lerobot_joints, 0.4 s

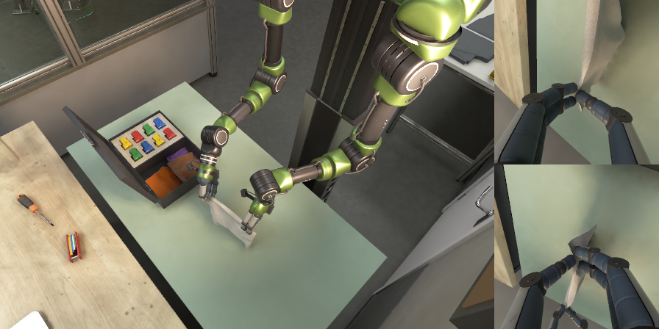R joints -11 -11 104 29 -38 156, 495 -77 997, 23 26 -94, -87 -38 -32, 0, tips 0 -9 144, 12 6 146, -12 7 146. L joints -19 -6 105 3 -105 28, 467 117 997, 54 8 -84, -83 -12 -54, 0, tips 0 7 144, 12 -7 145, -12 -7 145. Torso joints 841. Base. Camera 801 423 2084, -39 -39 -83, -74 68 3
{"right_j1.pos": -11.0, "right_j2.pos": -11.4, "right_j3.pos": 103.8, "right_j4.pos": 28.6, "right_j5.pos": -38.3, "right_j6.pos": 155.7, "right_grip.pos": 0, "right_thumb_x.pos": 0.0, "right_thumb_y.pos": -8.7, "right_thumb_z.pos": 143.7, "right_index_x.pos": 11.5, "right_index_y.pos": 6.3, "right_index_z.pos": 145.7, "right_middle_x.pos": -11.5, "right_middle_y.pos": 7.5, "right_middle_z.pos": 145.8, "left_j1.pos": -19.2, "left_j2.pos": -5.8, "left_j3.pos": 105.0, "left_j4.pos": 3.2, "left_j5.pos": -105.5, "left_j6.pos": 28.0, "left_grip.pos": 0, "left_thumb_x.pos": 0.0, "left_thumb_y.pos": 7.3, "left_thumb_z.pos": 143.7, "left_index_x.pos": 11.5, "left_index_y.pos": -7.4, "left_index_z.pos": 145.0, "left_middle_x.pos": -11.5, "left_middle_y.pos": -7.0, "left_middle_z.pos": 145.4, "t1.pos": 840.7, "forward.pos": 0.0, "left.pos": 0.0, "turn_left.pos": 0.0}

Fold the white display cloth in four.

{"right_j1.pos": -15.8, "right_j2.pos": -11.7, "right_j3.pos": 104.8, "right_j4.pos": 22.5, "right_j5.pos": -37.8, "right_j6.pos": 149.6, "right_grip.pos": 0, "right_thumb_x.pos": 0.0, "right_thumb_y.pos": -7.9, "right_thumb_z.pos": 143.5, "right_index_x.pos": 11.5, "right_index_y.pos": 5.7, "right_index_z.pos": 144.6, "right_middle_x.pos": -11.5, "right_middle_y.pos": 5.8, "right_middle_z.pos": 145.6, "left_j1.pos": -20.0, "left_j2.pos": -7.5, "left_j3.pos": 106.8, "left_j4.pos": 3.5, "left_j5.pos": -105.2, "left_j6.pos": 32.6, "left_grip.pos": 0, "left_thumb_x.pos": 0.0, "left_thumb_y.pos": 6.9, "left_thumb_z.pos": 143.6, "left_index_x.pos": 11.5, "left_index_y.pos": -6.6, "left_index_z.pos": 144.7, "left_middle_x.pos": -11.5, "left_middle_y.pos": -5.8, "left_middle_z.pos": 144.5, "t1.pos": 840.7, "forward.pos": 0.0, "left.pos": 0.0, "turn_left.pos": 0.0}
